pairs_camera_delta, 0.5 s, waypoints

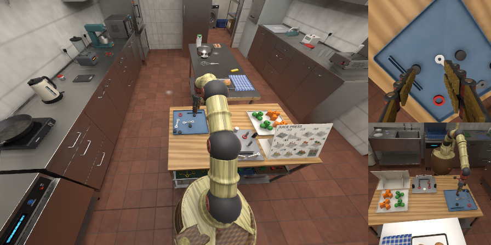R 116 -121 1125, 0 62 78, -57 64 -51, 53. Base. Camera 1792, 0 -62 -78

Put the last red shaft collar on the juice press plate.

position x=-143 y=-44 z=+56 rotation rx=+0.1 ry=+1.3 rz=+1.7 | base forward=+0 left=+0 turn_left=+0.0
